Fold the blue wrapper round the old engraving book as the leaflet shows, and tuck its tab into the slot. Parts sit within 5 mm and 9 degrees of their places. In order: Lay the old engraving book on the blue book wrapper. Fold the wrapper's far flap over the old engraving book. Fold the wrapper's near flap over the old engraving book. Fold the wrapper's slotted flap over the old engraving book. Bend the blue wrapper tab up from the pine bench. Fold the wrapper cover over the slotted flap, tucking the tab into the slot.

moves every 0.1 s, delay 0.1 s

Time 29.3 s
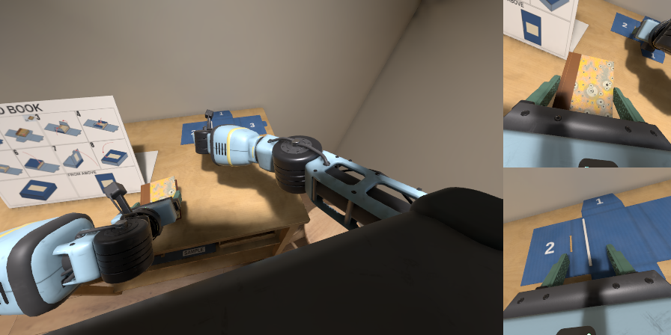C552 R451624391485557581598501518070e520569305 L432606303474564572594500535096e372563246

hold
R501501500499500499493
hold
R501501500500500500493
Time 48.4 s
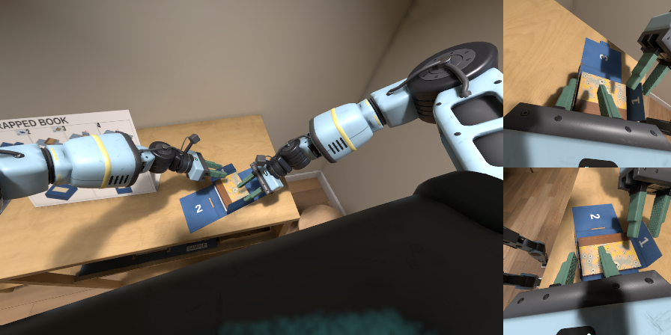C552 R486625320426563475455482587041e581536320 L472626340573564525545482413040e395546276

R494505512492500495500e482503504 L506505488509500504500
R495507510492500496500e488510503 L506507489508500504500
R496509509494500497500e488512503 L505509491506501503500
R497510508496500498500e491511502 L504510493504501502500
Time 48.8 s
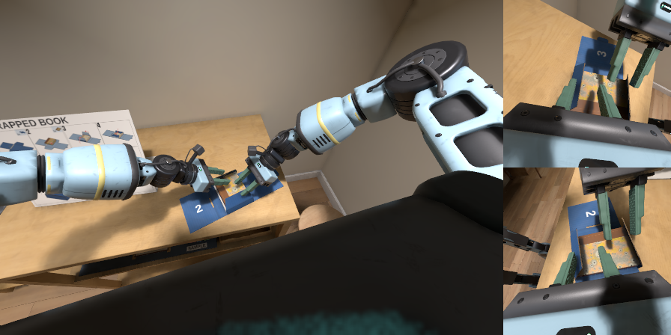C552 R483627325431564466454497588041e572536322 L475628335569564534546498411040e392545275

R498510505e496511501 L503511495
R499510502500500499500e498511501 L501511497500500501500
R500510499499500499500e501511500 L499510501500500501500
R501510497e502510500 L498510503501500501500
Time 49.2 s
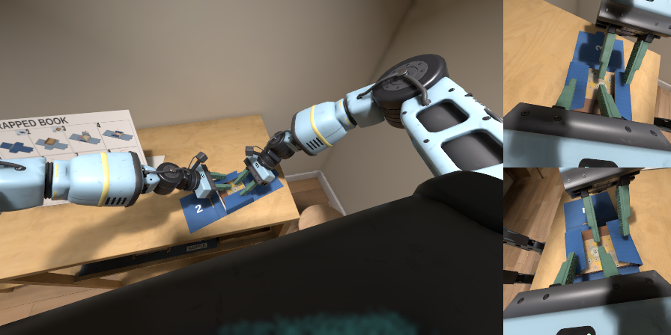C552 R483631326432564464453500588041e569541323 L476632333568564535546501411040e392548274

R501506498e502505500 L499506503
Re501502500
R500501500500500499500
hold
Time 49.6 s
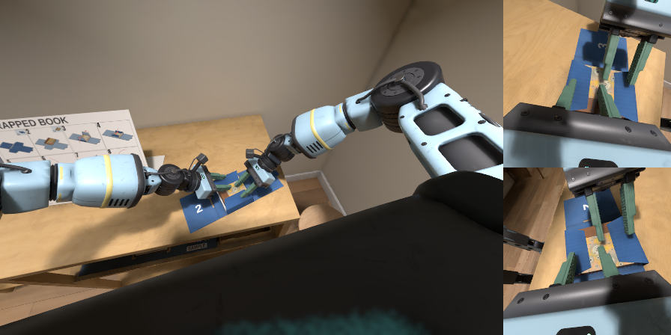C552 R483633326432564464454501589041e570543323 L475634334568564536546502411040e392550275

R500500500500500500500
R500500500501500501500
R500500500507500504500
R500498501512500506500e522508496
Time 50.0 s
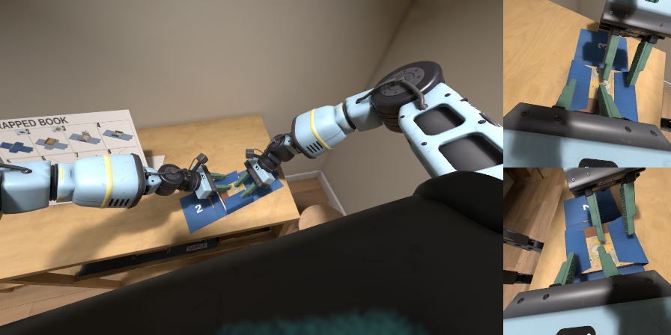C552 R483633326432564465454499589041e570543323 L475634334568564536546502411040e392550274

R498498504511500505500
R496498507507500504518
R495499509502500501500
R495499510499500499533
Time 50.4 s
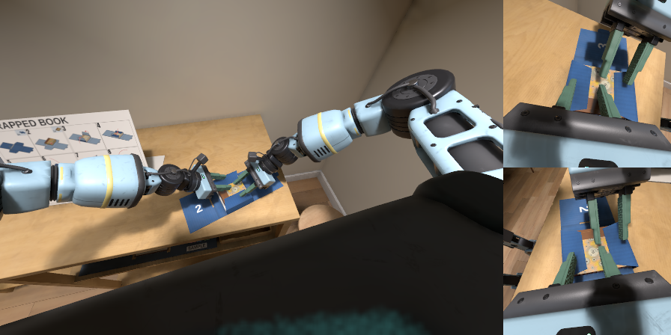C552 R482632328428564473454485588050e576546322 L475634334568564536546502411040e392550275

R495500509498500499500
R497500509498500499521
R501501508495500497500
R505503506492500496500e495504500 L500501500500500500482
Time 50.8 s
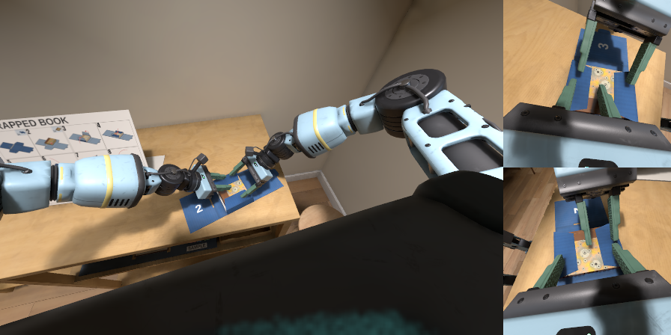C552 R481632331429564471454489588092e573546323 L475634334568564536546502411040e392550275

R506503505493500497500e501507499 L500498500
R505503503496500497500e501506500 L500494498
R503504502498500498500 L502495487499500500500
R501503501 L503498477498500499500
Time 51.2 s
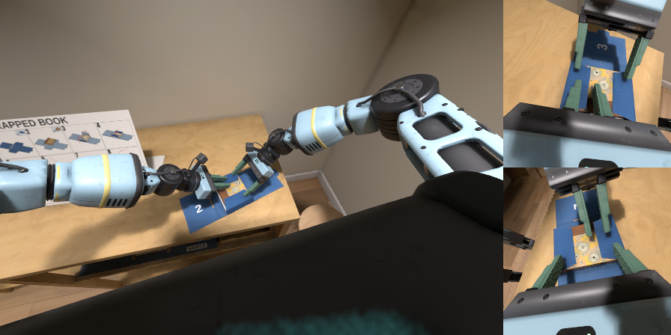C552 R483633333432565465453500589092e571548322 L475632332568564537546502411022e392549274

R500503500 L502504482
L501507495
L500508500
L500507501
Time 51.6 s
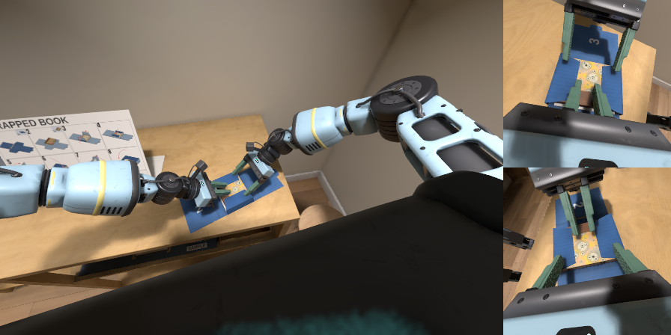C552 R483633333432564465454500589092e572549323 L476634327568564536546501411022e390549273

hold
L500507500
hold
hold
